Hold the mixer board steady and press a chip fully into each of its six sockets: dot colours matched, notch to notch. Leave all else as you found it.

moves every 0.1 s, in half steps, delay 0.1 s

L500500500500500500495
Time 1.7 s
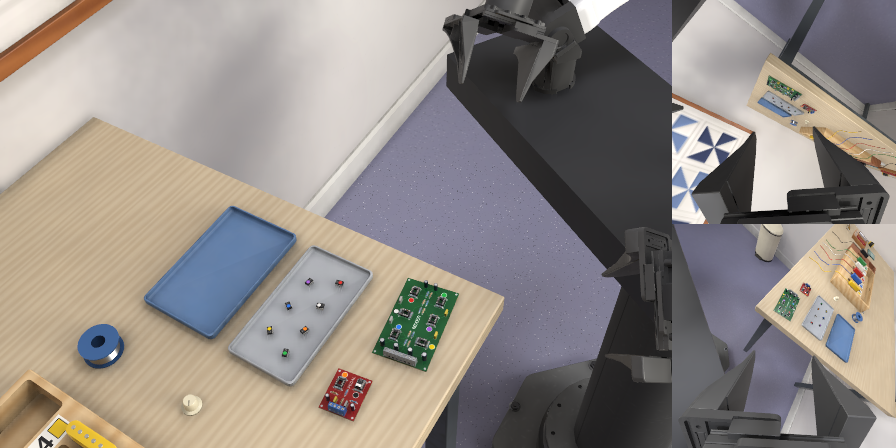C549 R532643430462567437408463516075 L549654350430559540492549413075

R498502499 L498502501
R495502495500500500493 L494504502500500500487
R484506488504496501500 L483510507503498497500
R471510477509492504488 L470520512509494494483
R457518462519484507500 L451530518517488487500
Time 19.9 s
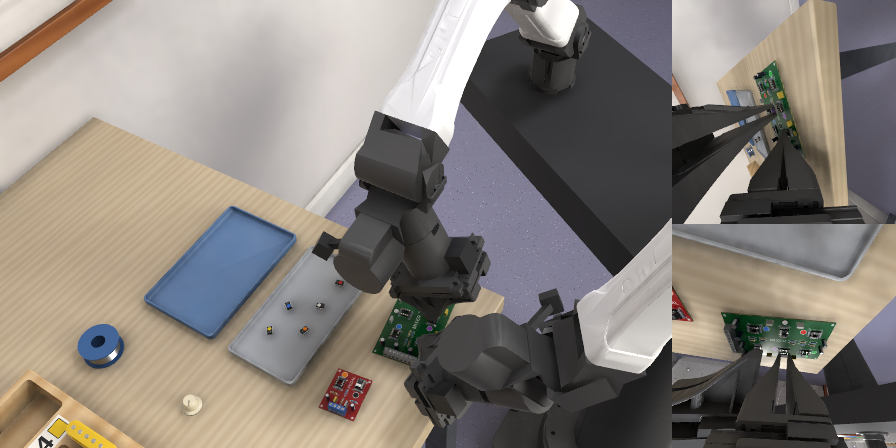C549 R512687374537590477548503588008 L505691367438562549544579457000

R501508502
R499506502502500501500
R499504502
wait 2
R499504502502500501510
R499504502502500501506
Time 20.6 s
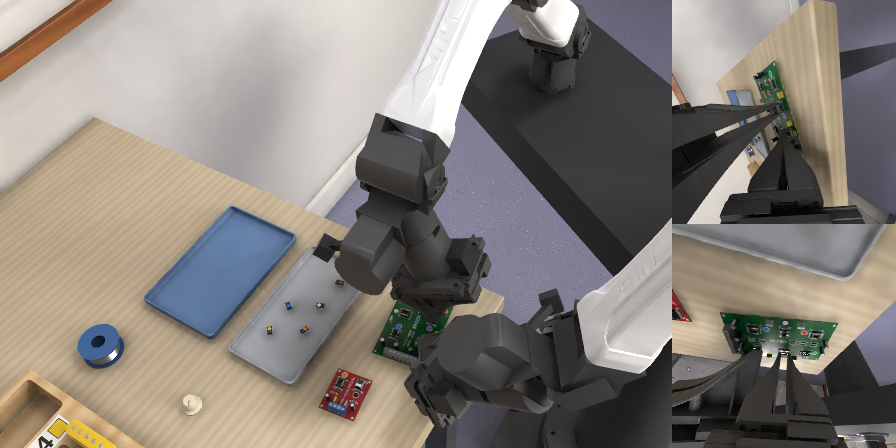C549 R512688374537590477548503588008 L505691367438562549544579457000

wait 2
R499500502
R501494502500500500500
R500492500
R501492498
hold
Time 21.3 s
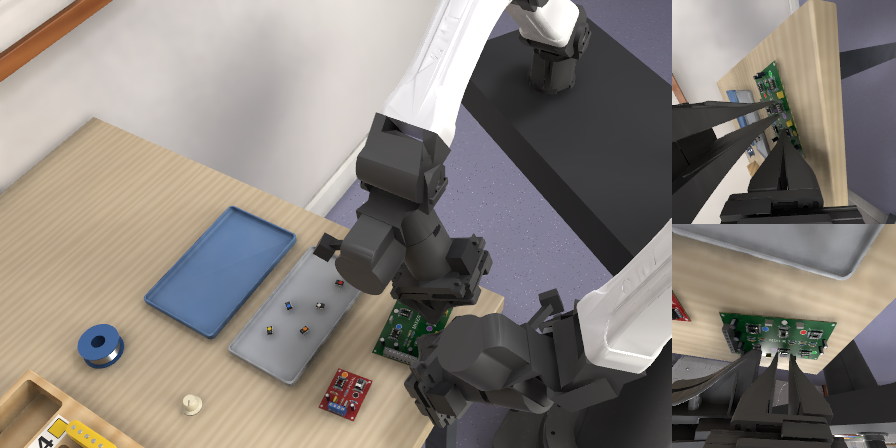C549 R513687375537590477548503588014 L505691367438562549544579457000

R502496499
R502498499500500500485
hold
hold
hold
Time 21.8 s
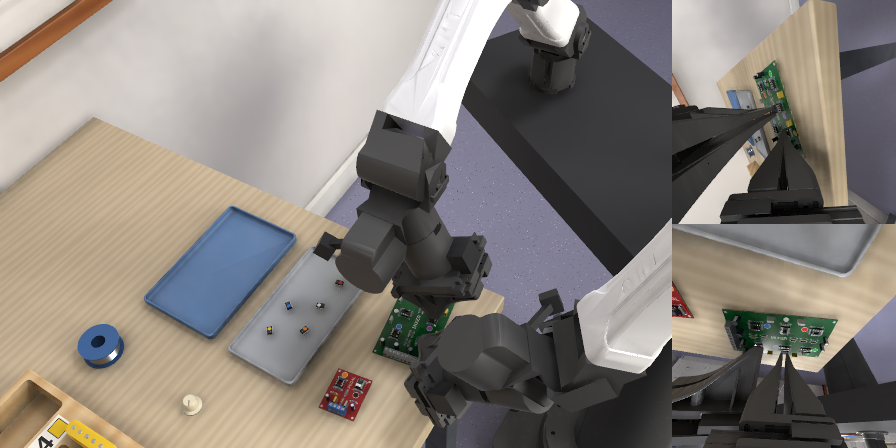C549 R513686374537590477548503588000 L505691367438562549544579457000

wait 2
R501504504
R502506506502502499500
R499516513507502502500
R498526523513502503500
R496532532518500504500
R498536538520500505500
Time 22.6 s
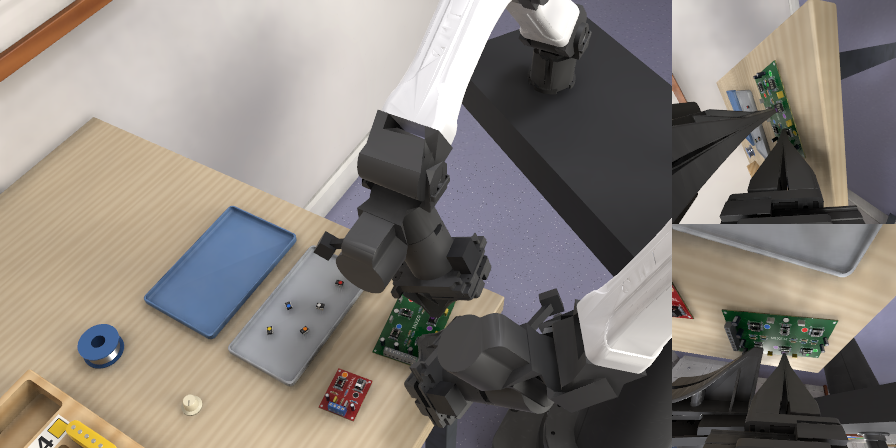C549 R513687375536590477548503588000 L505691367438562549544579457000

hold
R496530532518502504500
R496516522511502503500
R497508513507500502500
R500504508504500501500
R500502506502500499500
R502504506
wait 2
R502500506
R501496504502500499500
R501494504
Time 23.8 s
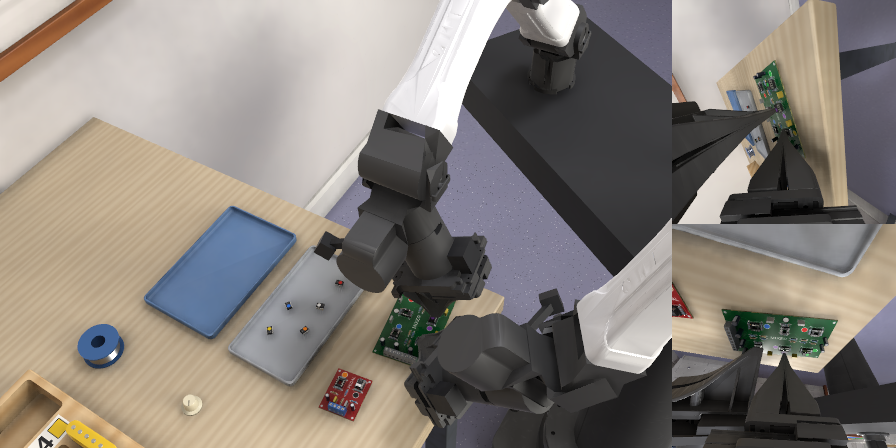C549 R513686374537590477548503588000 L505691367438562549544579457000

R499490502502502499520
R484482502500512500500
R471476502500524500500
R457476503499544498500
R448480506499562496500
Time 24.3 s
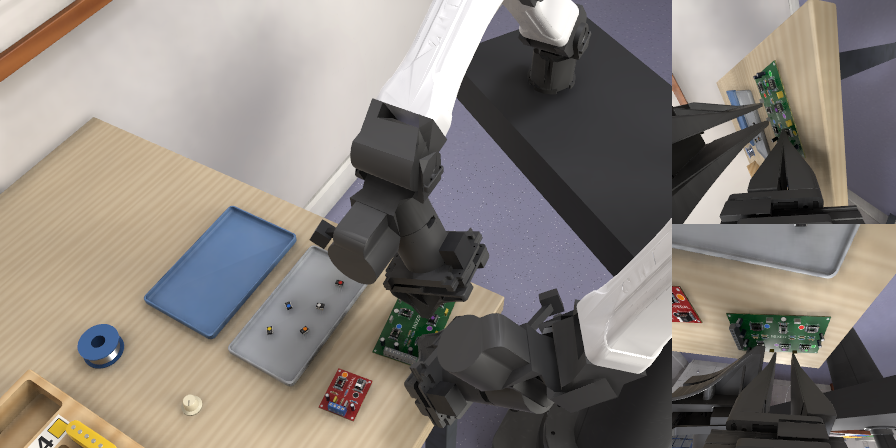C549 R509683375535590474557502582020 L505691367438562549544579457000

R438484509499574496500
R434488510499580496500
R432492510499582496500
R430494509497582497500
R428500509497580497500
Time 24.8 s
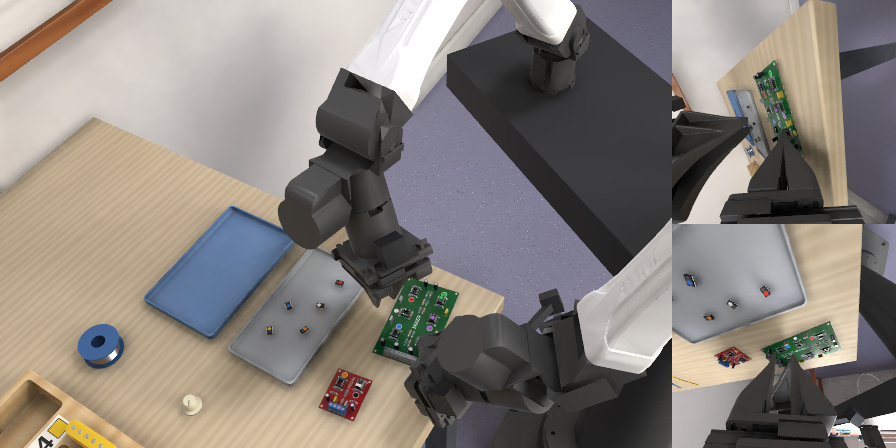C549 R495680377516589457594500535020 L505691367438562549544579457000

R428504509498578499500
R432508508499572498500
R437512511499562498500
R451518509499544498500
R465522508499526498500
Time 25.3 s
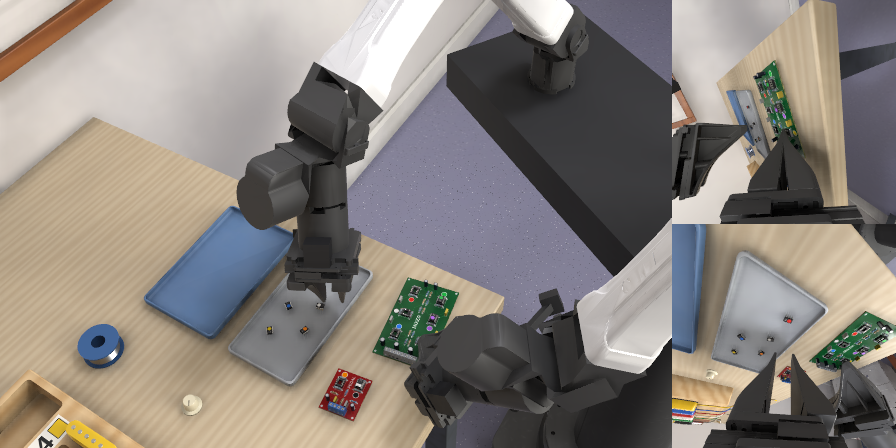C549 R479682380491588454598499479020 L505691367438562549544579457000

R479518506
hold
R496504501
hold
hold
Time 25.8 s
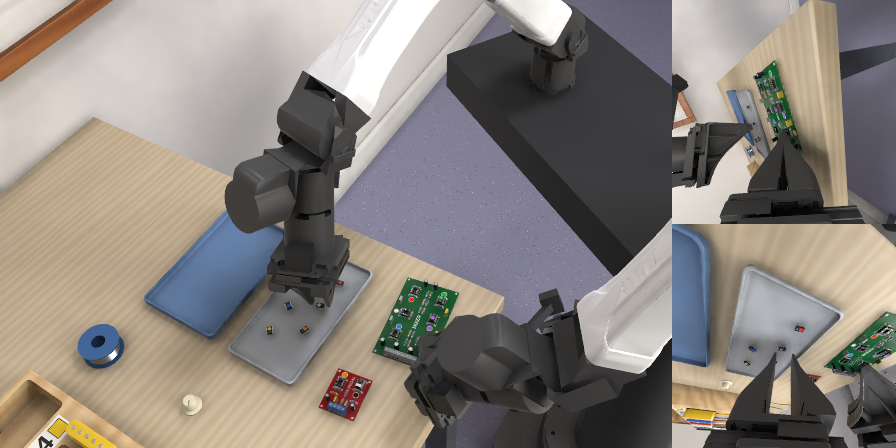C549 R476685381488588455596498472020 L505691367438562549544579457000

hold
R498504501
R496510501
R496510501501502502500
R496510501
hold
R500504500
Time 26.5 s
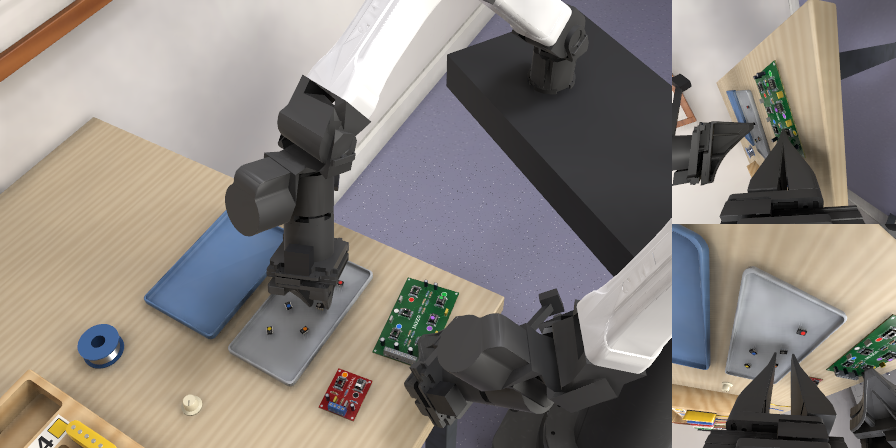C549 R475686381487588455596499471020 L505691367438562549544579457000

hold
R499504502
hold
hold
R500500500500502500480
hold
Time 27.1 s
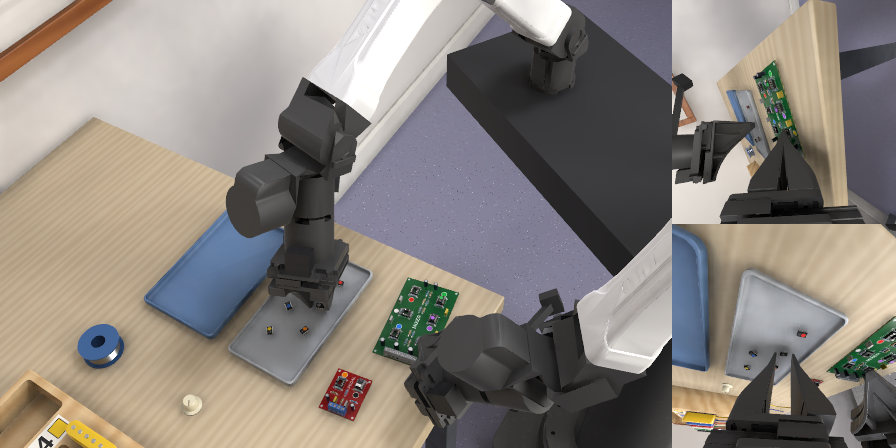C549 R475687381487588455596499471020 L505691367438562549544579457000

hold
hold
hold
hold
R498496501
R500488500
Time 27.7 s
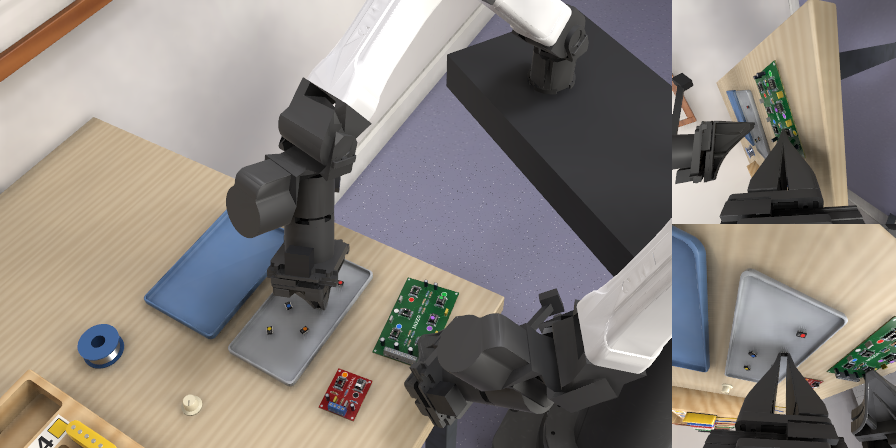C549 R476687381487588455596499471008 L505691367438562549544579457000

R514474498500502500500
R530462496500508500500
R564466491499516498500
R592480487499522496500
R604496486499524496500
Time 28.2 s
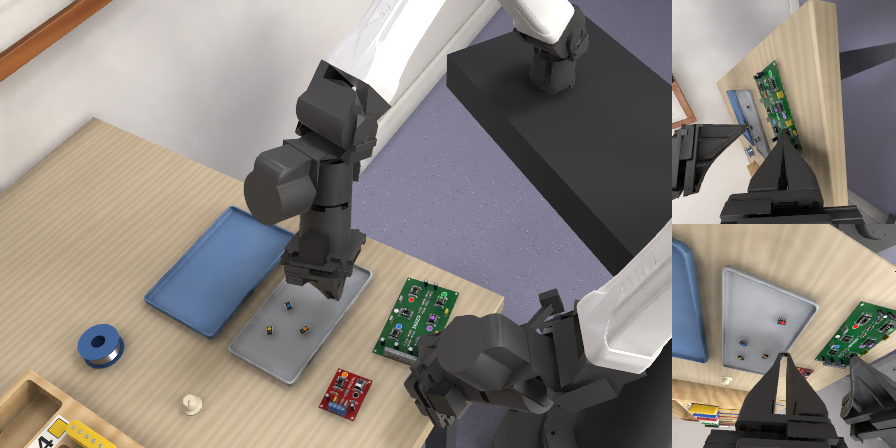C549 R484681379485588456594498465008 L505691367438562549544579457000

R598508486499522498500
R577520487499514498500
R553526490498508501500
R528522495498504501500
R512514497
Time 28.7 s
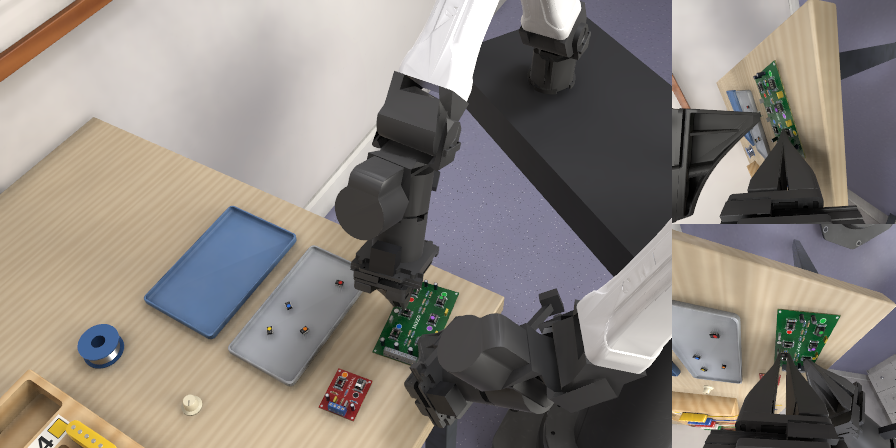C549 R502684377481589457588496453008 L505691367438562549544579457000

hold
hold
hold
R498504501
R498506501499502498500
R499506502
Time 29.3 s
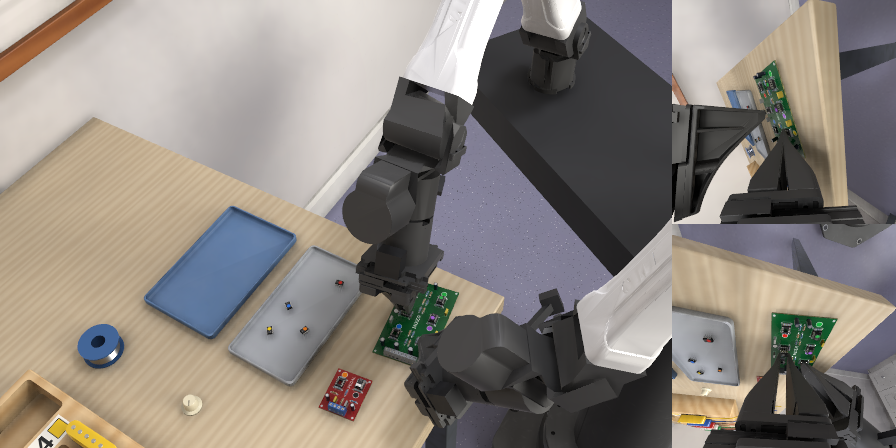C549 R503685376482588457588495453008 L505691367438562549544579457000

R501506502
R501508504502500499500
R502508506
hold
R504506505
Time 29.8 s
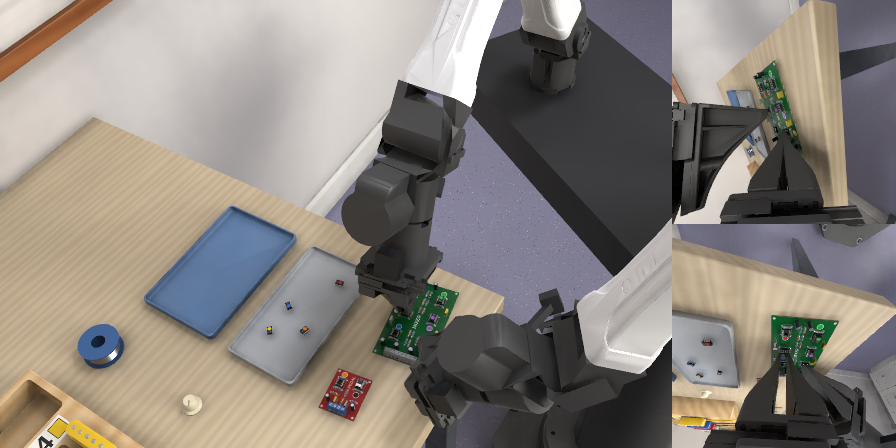C549 R503686376482588457588495452008 L505691367438562549544579457000

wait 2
R519522532514500492500
R534538557525500487500
R545550583536502480500
R552556600544502478500
hold
R546544585538500479500
R533530561527502486500
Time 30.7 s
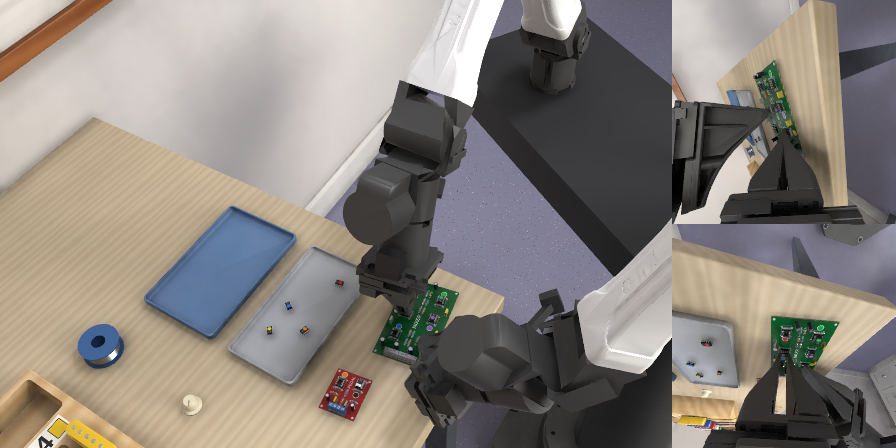C549 R504688378483589458588495453008 L505691367438562549544579457000

R520518536516502491500
R510510522511500495500
R506508515507500496500
R506510515507500496500
R508510514
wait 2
R508510514507500496510
R508510514507500496506
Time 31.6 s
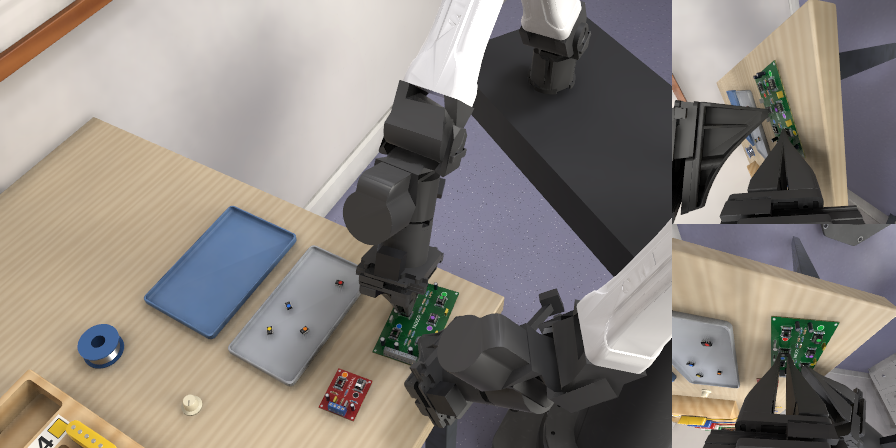C549 R503687376481588456588495453008 L505691367438562549544579457000

R506510515
hold
R501502504502500499500
R495496497498500501500
R494490493
R496486493498500501500
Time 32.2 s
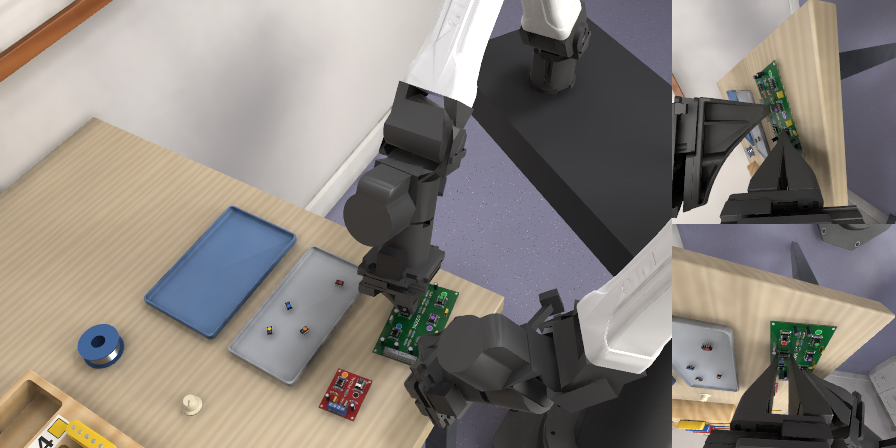C549 R503687377482589457588495453014 L505691367438562549544579457000

R490480503500500500505
R480472512506500498500
R459470524514498496500
R437476536523498492500
R423492546528498490500
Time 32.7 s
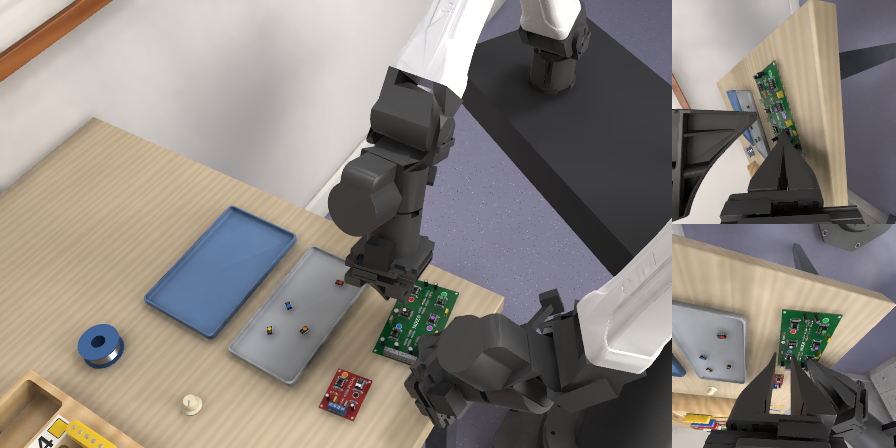C549 R497681379483591462588496453019 L505691367438562549544579457000

R421506546528498490500
R434518541525498491500
R453526532517498493500
R470524521
R486518510
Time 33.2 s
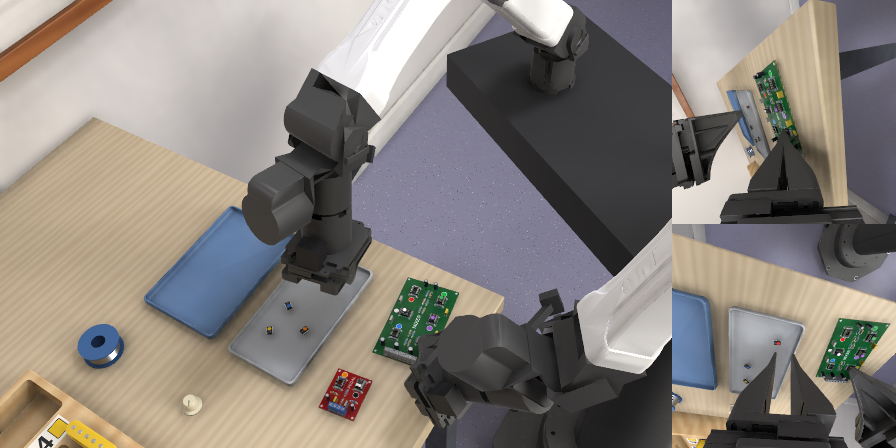C549 R482684388490597478589499454019 L505691367438562549544579457000

hold
R498504501
hold
hold
hold
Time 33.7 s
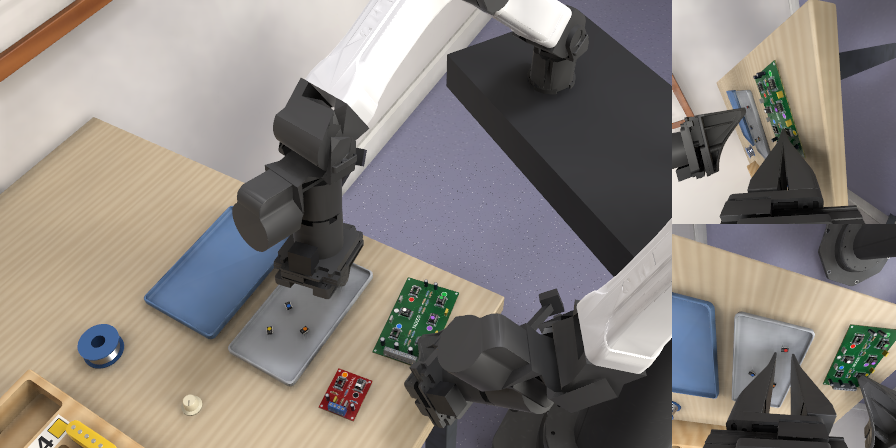C549 R481686389490597479589499454019 L505691367438562549544579457000

R500506500
R500510500
R501512502
R501510502
R500508500
R499506498
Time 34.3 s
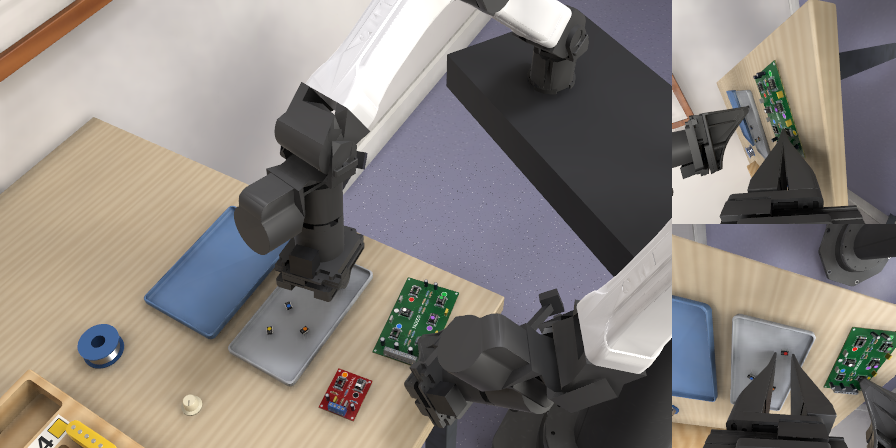C549 R482687389490597479589499454019 L505691367438562549544579457000

R500504500502500499500
hold
hold
R498502501500500500480
hold
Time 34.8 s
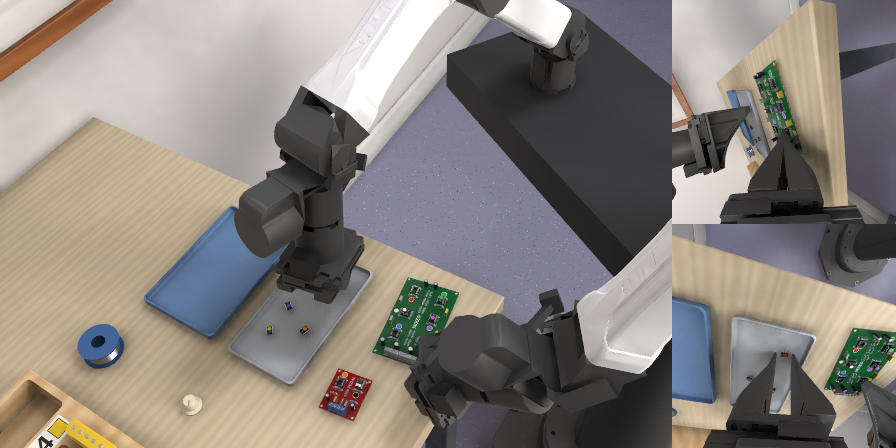C549 R482688389491597479589499454019 L505691367438562549544579457000

hold
hold
hold
hold
R500496500
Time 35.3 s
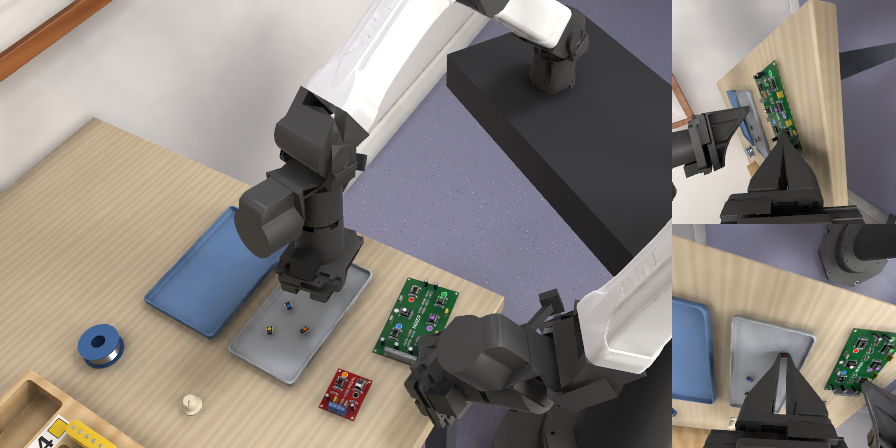C549 R482688389491597479589499454008 L505691367438562549544579457000

R499490498
R506480498500510500500
R514470496500524500500
R525468493499550498500
R535474492499570496500
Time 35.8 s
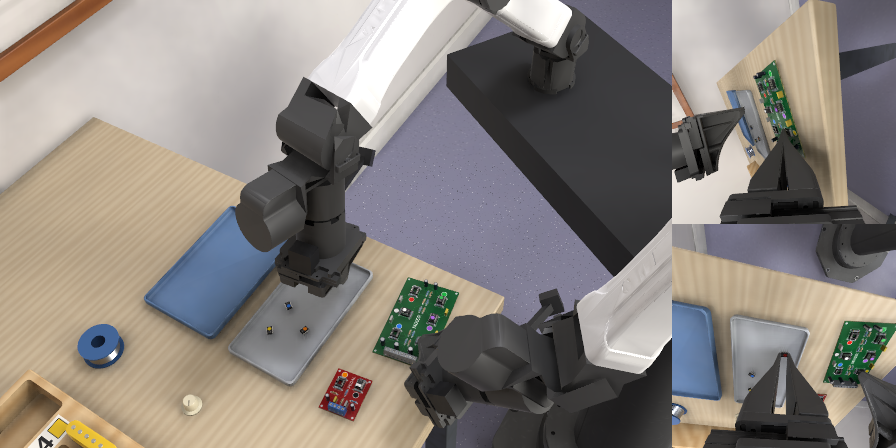C549 R484683388488597481581498441008 L505691367438562549544579457000

R540482493498586494500
R542488495496594495500
R540494495497596497500
R540498495497596497500
R540502495497594497500
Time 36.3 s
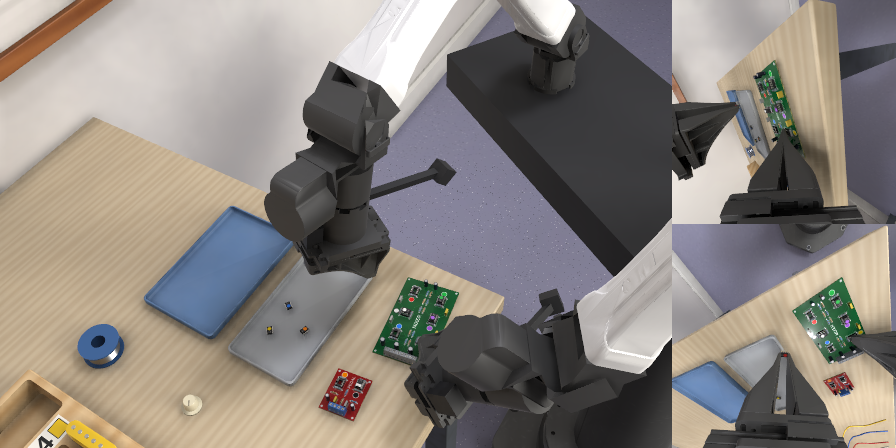C549 R494681387482598491520495402008 L505691367438562549544579457000

R540504495496592495500
R540510493499584496500
R538516494499574496500
R532522495499554498500
R524524498499532498500
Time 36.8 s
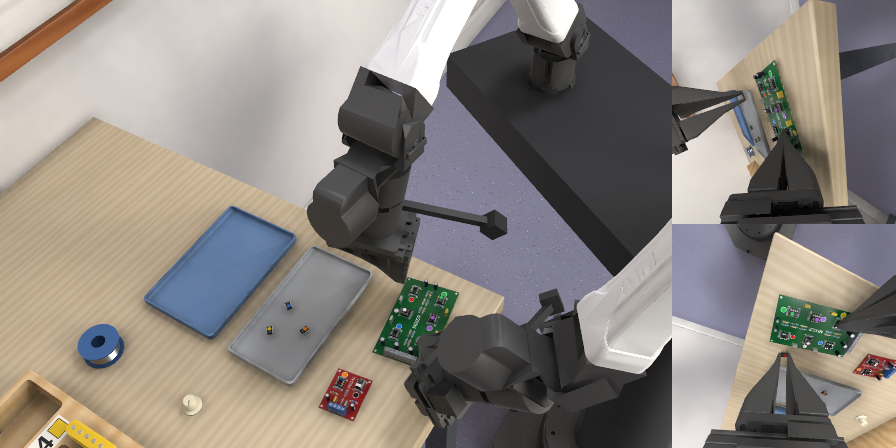C549 R502683386483598501461494408008 L505691367438562549544579457000

R512518499498516501500
R504512499
hold
hold
hold
R502500499
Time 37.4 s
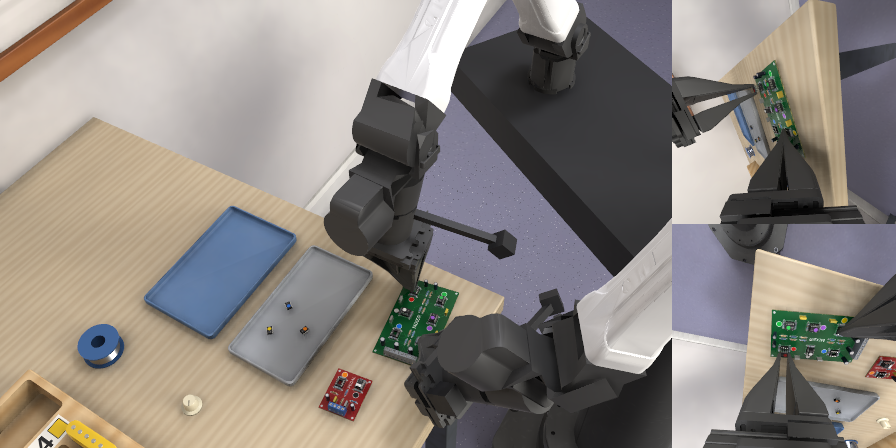C549 R505687385483599502451493413008 L505691367438562549544579457000

R502502499
R502504499
R499504498498500501500
R500504500
R501506502
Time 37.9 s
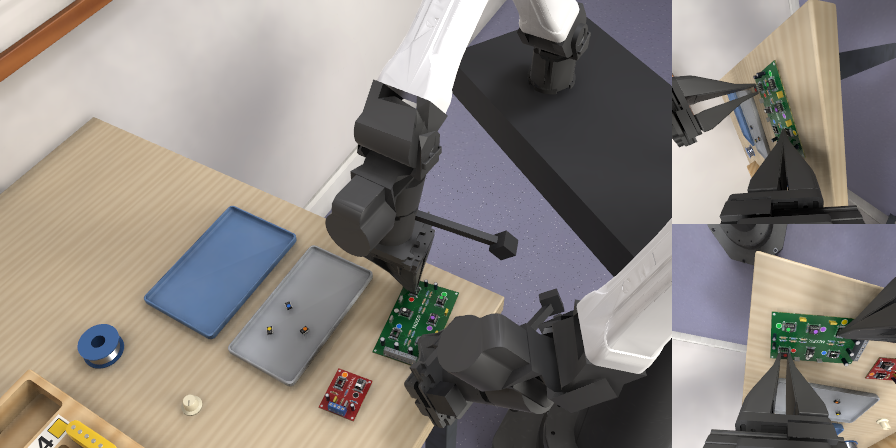C549 R505687385483599501451493413008 L505691367438562549544579457000

hold
R502502501502498499500
hold
R501502502
R501504504502500499500
R504512514508500498500
R507520527514498496500
R512528536518498497500
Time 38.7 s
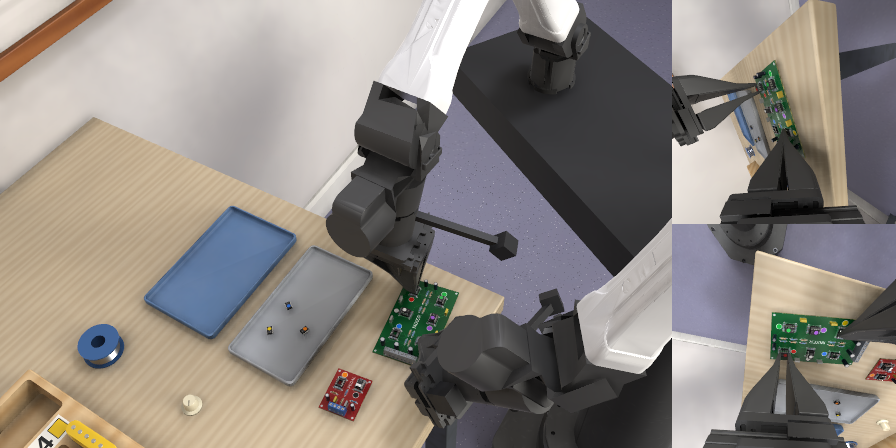C549 R505688386483599502452493413008 L505691367438562549544579457000

R514532544522498496500
hold
R512524538518498497500
R509514525512498499500
R504508514506498500500
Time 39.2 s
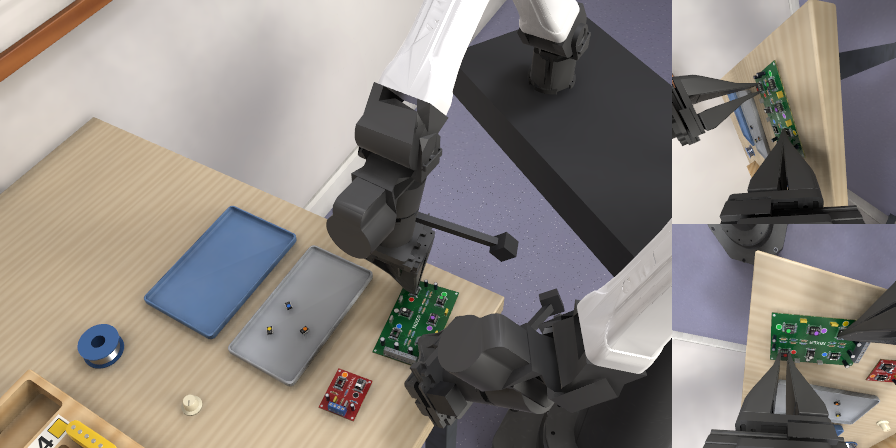C549 R505689386484599503452494413008 L505691367438562549544579457000

R503506510504500499500
R502504506502500499500
R504504505
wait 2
R502506508504500499510
R502506508504500499506
hold
R503502503
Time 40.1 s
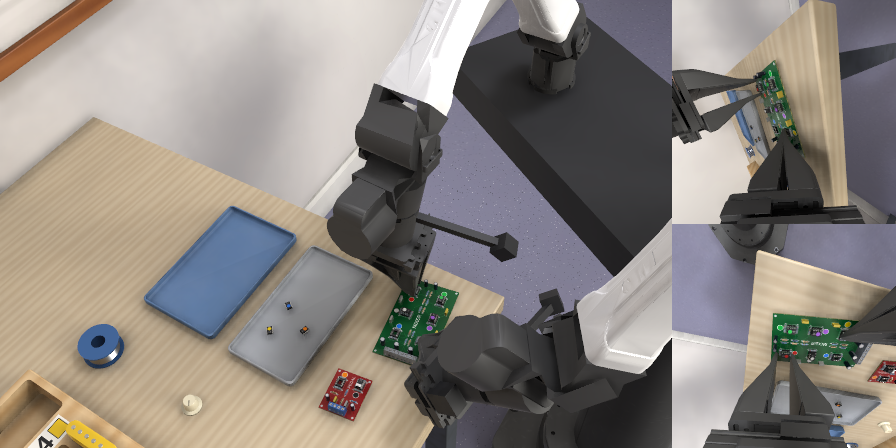C549 R505688386483599502452493413014 L505691367438562549544579457000

R502500501 L518526491492498488500
R500494500500500500500 L511518493494498491500
R498490499 L505508495496500495500
R499488498 L499502498498500499500
R491482498501498502505 L498496501500500500500
R476474494501494504500 L499494498
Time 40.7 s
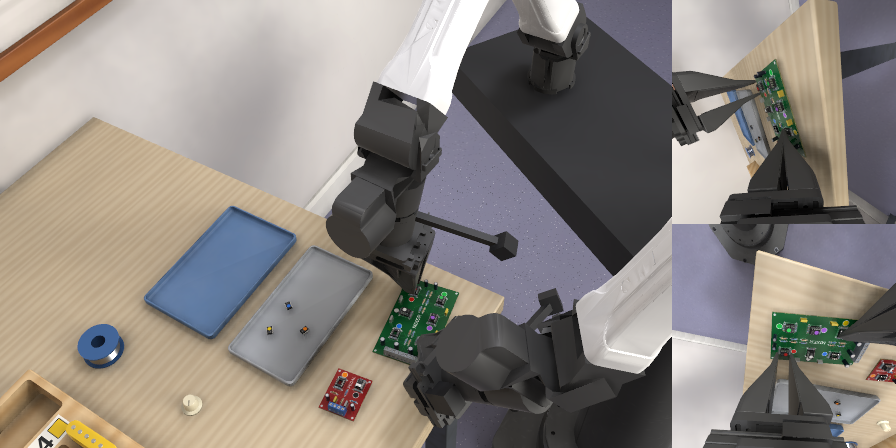C549 R505687385483599502452493413014 L505690368438561549544579457000

R452470484502484508500 L502482499496502501500
R425472477506474513500 L506466498489506505500
R402480475507464519500 L509458495475516513500
R391490474508460521500 L516462491457528524500
R385496473506458523500 L522472488441540533500
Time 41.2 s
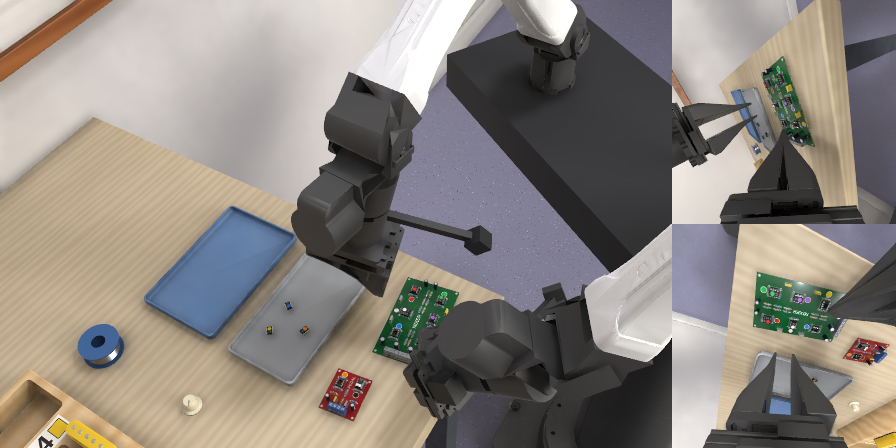C549 R492681382475597501466492406019 L505685367438562548539577450000

R384500471506458523500 L524480487431548535500
R391504474506462521500 L520486490426552535500
R402510475503468518500 L519488495425554535500
R424518481503476512500 L516492498424554533500
R447522488502484508500 L513494501424554533500
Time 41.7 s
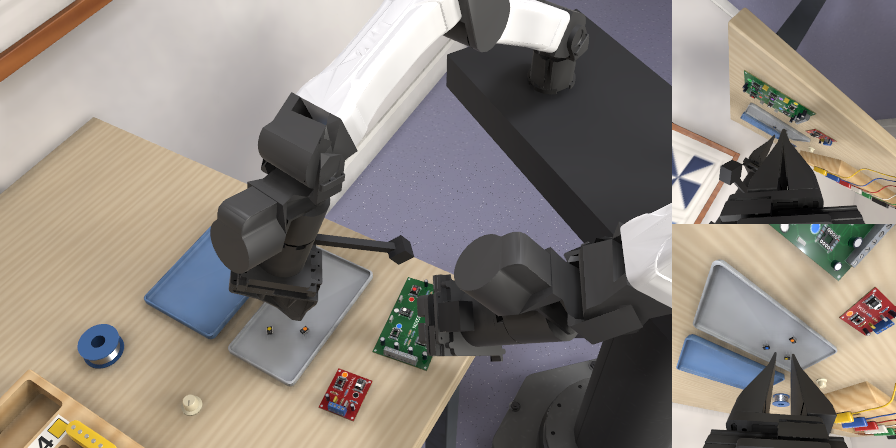C549 R466681375458591493499492400019 L510680365435567537493543410000

R467522494 L510496506424554531500
R485516500 L508500508423556529500
L503502512421556528500
R500502500 L498502515420554526500
R499500498500498500500 L493504519422554525500
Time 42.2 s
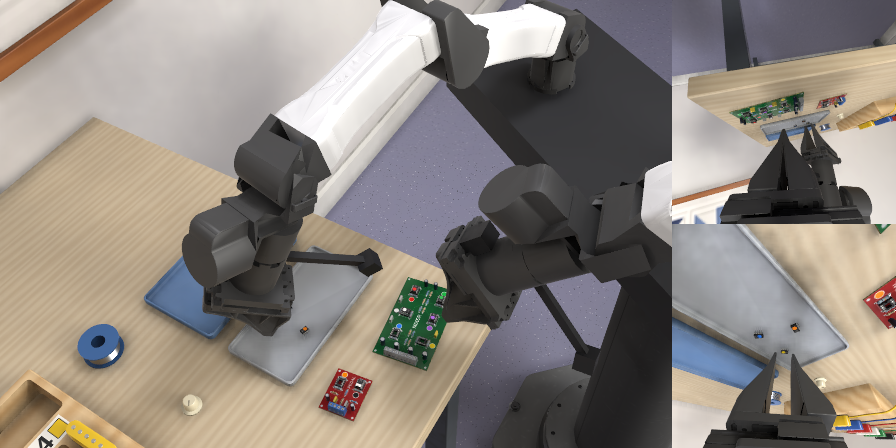C549 R458685373456589491506493400019 L512679366431569524449478417000

L489506522421554523500
L486510526421554522500
L483512529420552520500
L481516530426548518500
L479520531432544516500
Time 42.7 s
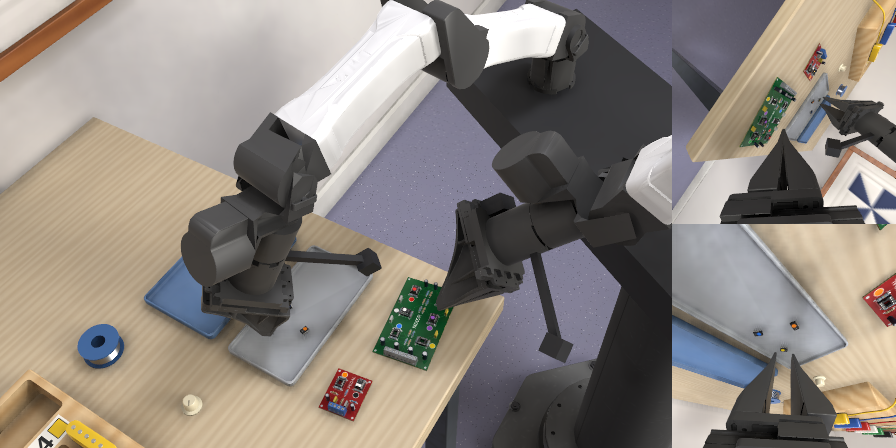C549 R458685373455589491506493400019 L509681372426566511433428483000

L481524528447534512500
L484526523467522507500
L488524516483510505500
L492518508492504502500
L497510503
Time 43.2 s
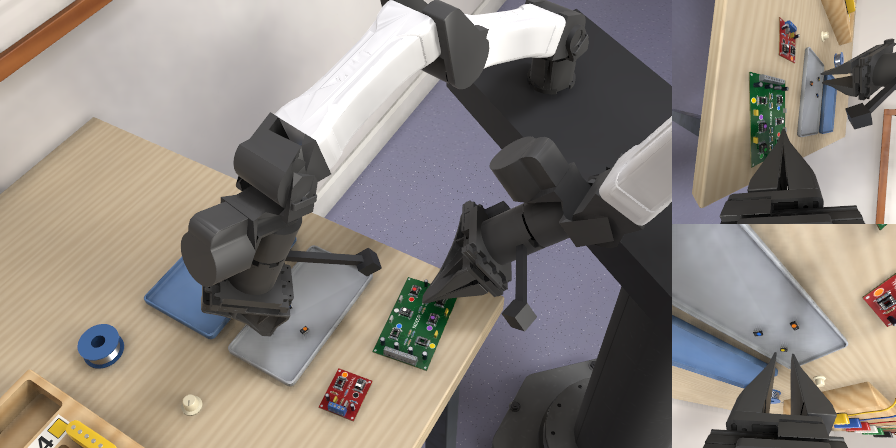C549 R458685373455589491506493400019 L505687378422563506439423520000

hold
hold
hold
R501506502 L498502501
R501510502500502500500 L498506501
R501512502 L498508501
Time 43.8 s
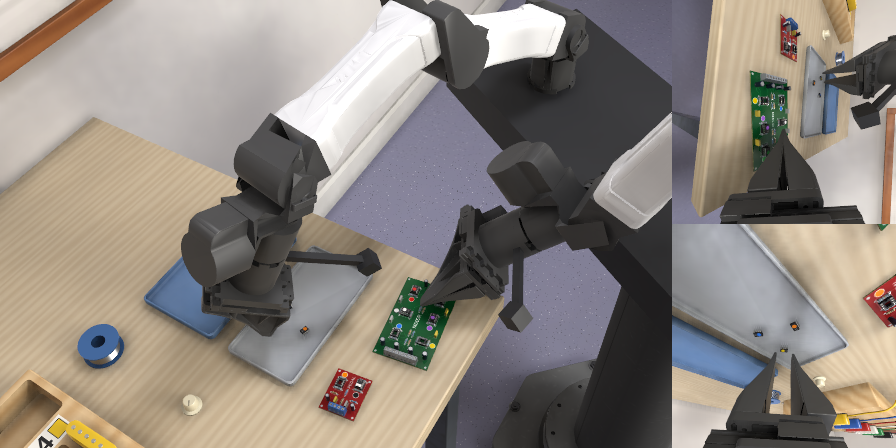C549 R458685373455589491506493400019 L505688378423563506439423520000

R498508501 L498510499
R499504498 L498512501499500502500
L499512502
L498508501
R498500501 L498506501
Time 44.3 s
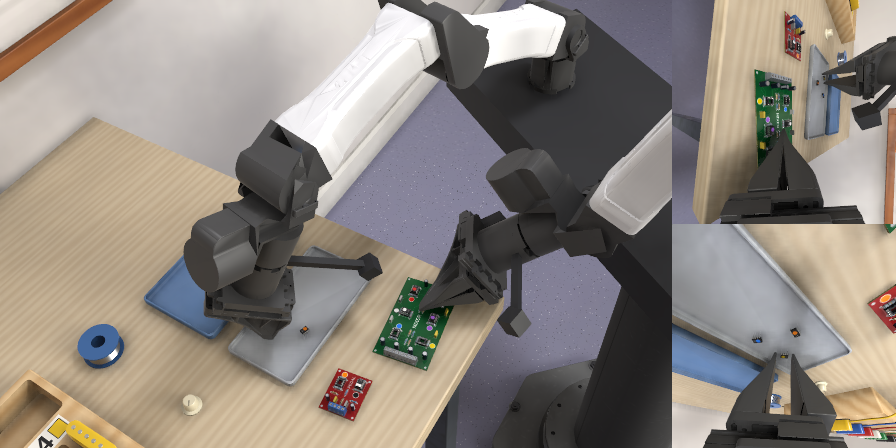C549 R458687373455589491506493400019 L505691378422562505440423521000

L498504501
hold
L501500502
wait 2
L498500501
L500502500500500500500
L506510498499500496500
R498496499 L512520497497500490500
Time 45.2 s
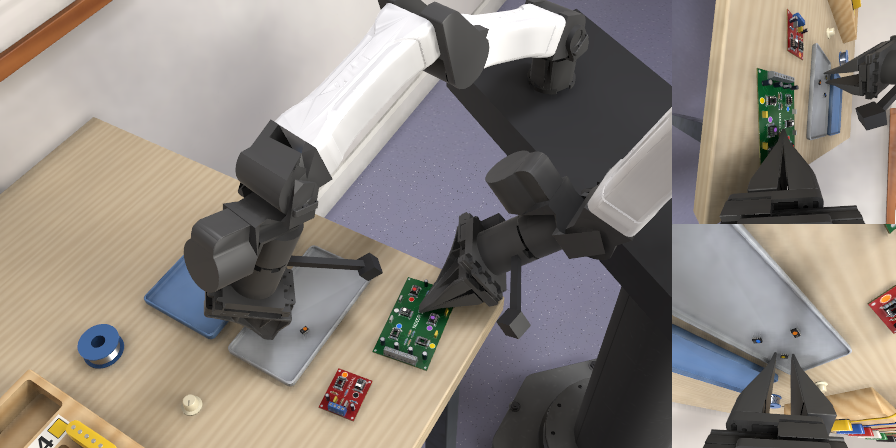C549 R458687373455589492506493400019 L505691378422563505440423521000

L519528495498502486500
L525534493497502482500
L528534495
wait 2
R501502502500500500480 L525534493
hold
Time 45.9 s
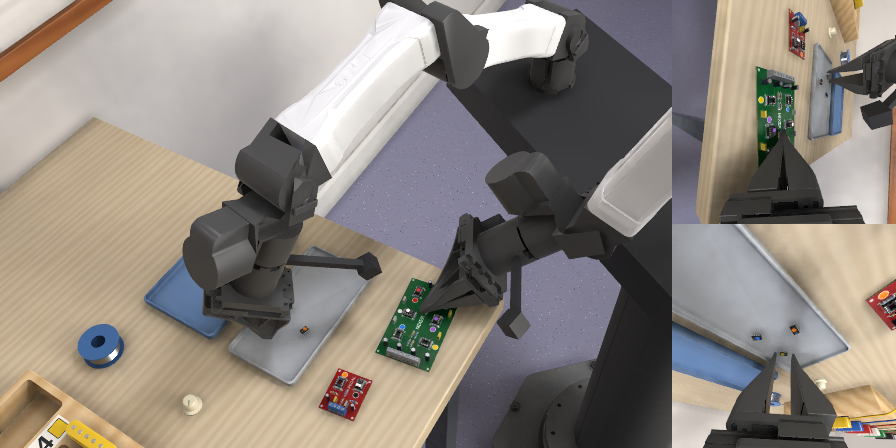C549 R458687373455589491506493400019 L505692378423563505439424521000

hold
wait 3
R501496502
R502490501500502500500
R510478499499506498500
R520468497499512498500
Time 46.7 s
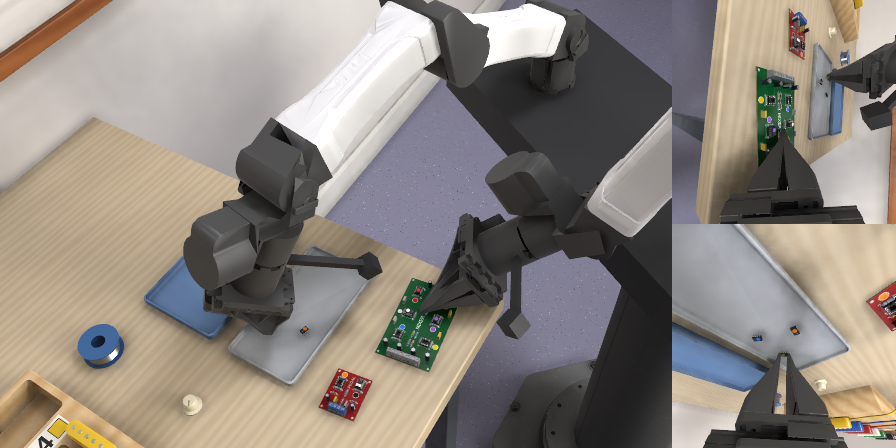C549 R458686373455589491505493400008 L505692378423563505439424521000

R543470490498528499500
R567480486498544499500
R582492482497556497500
R586502481499558496500
R580514482499552496500
